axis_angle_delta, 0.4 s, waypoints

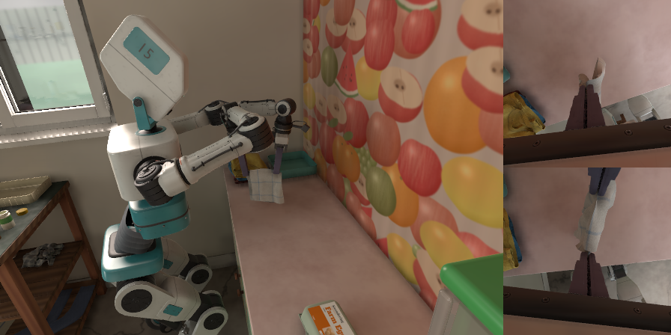R 393 13 176, 11 -6 -99, -44 -90 1, 2. L 506 -42 181, -15 8 -98, -45 -89 0, 2. Base. Camera 62 -1010 701, 30 85 -43, 93 -36 -8

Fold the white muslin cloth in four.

right position: 0.0 0.0 0.0; gripper: 0.5
left position: 0.0 0.0 0.0; gripper: 0.0
base: 0.0 0.0 1.1
